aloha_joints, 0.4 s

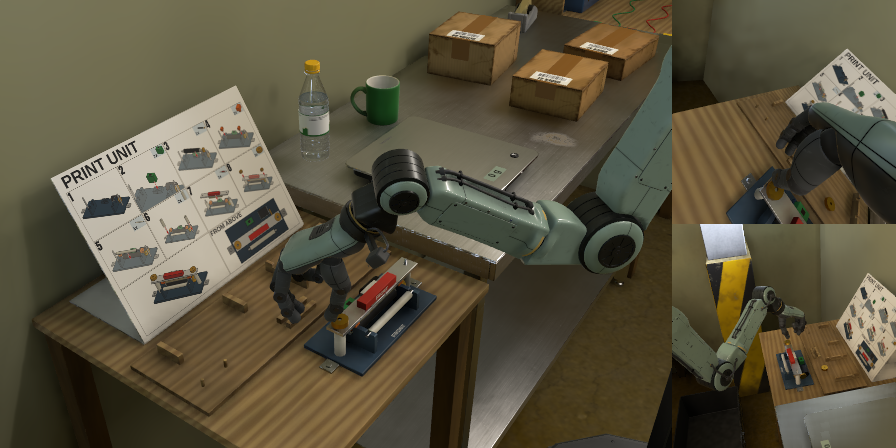R joints 0 17 102 -15 -85 22, 670 -36 60, 0 0 -100, 90 -43 0, 32, tips 16 30 148, 31 82 150, 8 82 150, -13 48 80. Torso joints 718. Base. Camera 815 840 813, -17 -81 -56, -98 22 -2
[-0.001, 0.297, 1.788, -0.267, -1.492, 0.389, 0.28, 0.016, 0.030, 0.148, 0.031, 0.082, 0.150, 0.008, 0.082, 0.150, -0.013, 0.048, 0.080, 0.718, 0.000, 0.000, 0.000]

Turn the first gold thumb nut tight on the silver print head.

[0.026, 0.282, 1.821, -0.191, -1.483, 0.272, 0.28, 0.019, 0.030, 0.148, 0.031, 0.082, 0.150, 0.008, 0.082, 0.150, -0.013, 0.048, 0.080, 0.718, 0.000, 0.000, 0.000]
